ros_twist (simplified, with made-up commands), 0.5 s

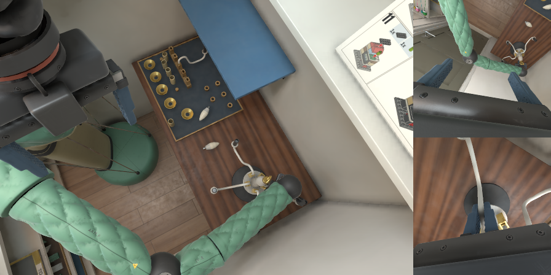R 923 -418 185, 5 -3 -100, -52 -85 0, 10. L 463 -316 933, -6 -28 -96, 83 51 -20, 110. Base. Camera 601 -400 1215, 5 24 -97, 99 -11 2

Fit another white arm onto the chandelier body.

right_twist: {linear: {x: 0.001, y: 0.000, z: -0.001}, angular: {x: 0.01, y: 0.02, z: 0.00}}
right_gripper: {position: 0.032}
left_twist: {linear: {x: 0.000, y: 0.000, z: 0.000}, angular: {x: 0.00, y: 0.00, z: 0.00}}
left_gripper: {position: 0.110}
cmd_vel: {linear: {x: 0.000, y: 0.000}, angular: {z: 0.000}}
